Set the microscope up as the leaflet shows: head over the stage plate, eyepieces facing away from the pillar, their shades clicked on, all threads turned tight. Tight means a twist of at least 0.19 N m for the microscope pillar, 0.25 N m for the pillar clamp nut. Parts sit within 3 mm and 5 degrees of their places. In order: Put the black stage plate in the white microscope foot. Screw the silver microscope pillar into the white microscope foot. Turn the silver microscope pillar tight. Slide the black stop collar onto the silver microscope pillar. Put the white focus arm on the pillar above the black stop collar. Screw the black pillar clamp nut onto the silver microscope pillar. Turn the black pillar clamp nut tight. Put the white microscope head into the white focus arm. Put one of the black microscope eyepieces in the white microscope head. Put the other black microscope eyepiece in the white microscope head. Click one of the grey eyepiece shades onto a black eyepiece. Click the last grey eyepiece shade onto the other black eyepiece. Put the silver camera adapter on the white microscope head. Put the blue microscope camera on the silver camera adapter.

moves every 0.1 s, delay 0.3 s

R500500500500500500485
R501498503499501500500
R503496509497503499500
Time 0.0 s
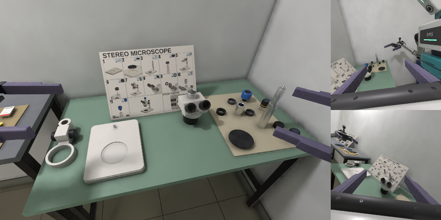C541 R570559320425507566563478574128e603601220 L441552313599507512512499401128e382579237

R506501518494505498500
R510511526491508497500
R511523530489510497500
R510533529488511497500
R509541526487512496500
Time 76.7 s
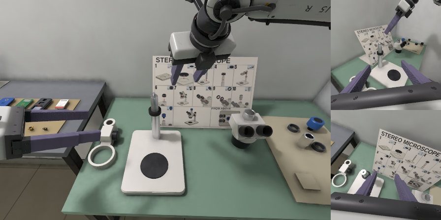C541 R515561356488584553597499524060e595507299 L456571319577541549559482422103e373570223

R545502521512505502500 L494525521491485508500
R538502518510504502500e525514480 L492525521491485509500
R526502513506503502500 L492525521492485509500
R514501507504502501500 L491525520492485509500
L490525519491485508500
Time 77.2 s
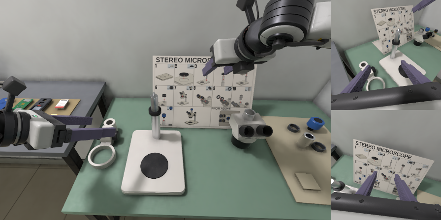C541 R543561369491568573599500513060e615517289 L454586331552562559583482447103e376571234

L489524519491485508500
L489524519491485509500
L489523519492485509500
L489522517492486508500
L490518514493488507500
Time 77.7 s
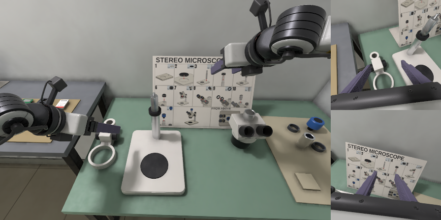C541 R548561372492564576599500510060e620520284 L449599341527577558595488472103e385574249

L492512510495491505500
L496507505498495503500
hold
hold
L500500500
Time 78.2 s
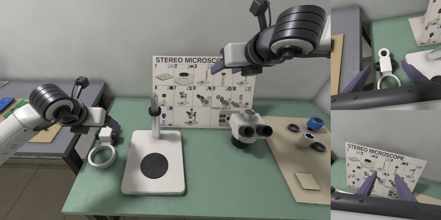C541 R548561371492564576599500510060e620520284 L443609350503586550600499496103e395575261

hold
L499504501
L499510503
L500517504499500500500
L501522505
L500523506
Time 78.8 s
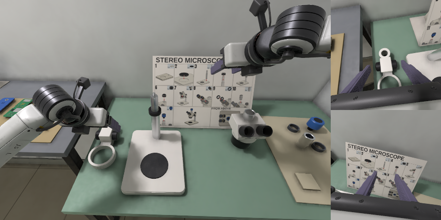C541 R548561372492564576599500510060e620520285 L443610350501586550600500498103e396575262

L500521506
L501517504
L500512503
L500507502
hold
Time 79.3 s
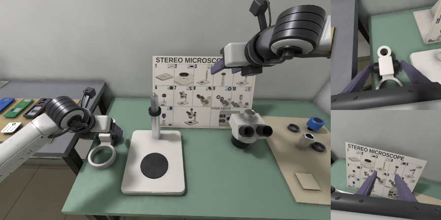C541 R548561371492564576599500510060e620520285 L443621353501587549600500498103e398578261

hold
L500500500500500500460
L500500500500500500460
L500500500500500500460
L500500500500500500460
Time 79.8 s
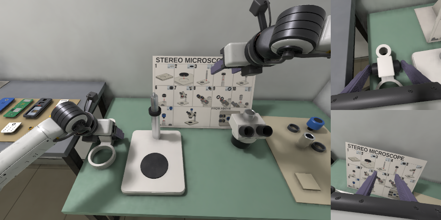C541 R548561372492564576599500510060e620520284 L443625354501587550600500498103e399579261

L500500500500500500490
L500500500500500500490
L500500500500500500490
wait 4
L500493500
L500484500
L501468501
L503455500
